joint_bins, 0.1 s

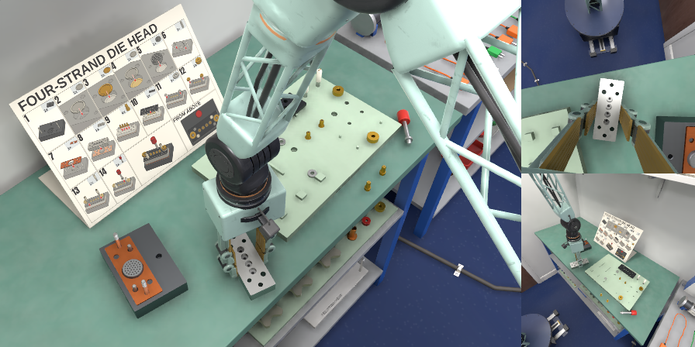R joints 2 45 118 -1 17 18, 705 -19 30, 0 0 -100, 33 95 0, 53. Torso joints 148. Camera 294 377 1041, 42 -44 -79, -72 -69 0

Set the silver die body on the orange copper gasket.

128 126 128 128 130 128 63 128
